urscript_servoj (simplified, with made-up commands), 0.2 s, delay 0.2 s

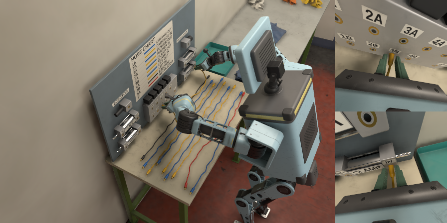R joints 105 56 -102 82 49 -32 -126, 692 -399 86, 77 1 -64, 0 -100 -2, 22. L joints 115 11 -119 78 41 -48 -77, 688 35 85, 77 -9 -64, 0 -99 14, 22. Torso joints 453. Base. Camera -133 1167 1489, 40 -56 -72, -85 -53 -6
right: servoj([1.8325, 0.9701, -1.7846, 1.4393, 0.8502, -0.5585, -2.1930])
right: rq_move(205)
left: servoj([2.0121, 0.1913, -2.0835, 1.3686, 0.7189, -0.8444, -1.3379])
left: rq_move(205)
set_torso([0.453])
set_base([0.000, 0.000, 0.0000])

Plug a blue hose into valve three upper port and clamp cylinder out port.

right: servoj([1.8528, 1.0148, -1.7774, 1.5132, 0.8378, -0.5936, -2.1805])
left: servoj([2.0554, 0.2088, -2.0997, 1.4407, 0.7208, -0.8701, -1.3010])
set_torso([0.452])
